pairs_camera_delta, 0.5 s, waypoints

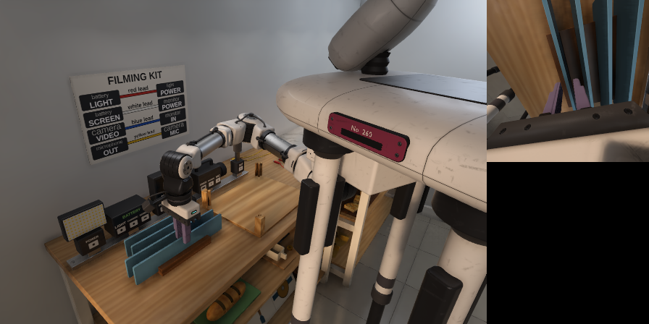R -171 211 821, -1 91 42, -76 -28 59, 22. Base. Camera 606, 1 -91 -42

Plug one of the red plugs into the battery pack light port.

position x=+27 y=-63 z=+54 rotation rx=-3.0 ry=+14.7 rz=+10.5 | base forward=+0 left=+0 turn_left=+0.0
